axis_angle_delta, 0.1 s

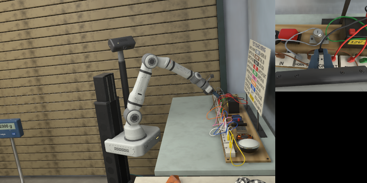R 545 431 906, 63 34 -70, 47 -89 -1, 11. Base. Camera 1146 -1566 1534, -53 81 -25, 85 51 -12

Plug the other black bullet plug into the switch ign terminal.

position: -1.0 -0.4 -0.6; rotation: -0.81 0.57 0.12 0.1; gripper: 0.0
base: 0.0 0.0 0.0
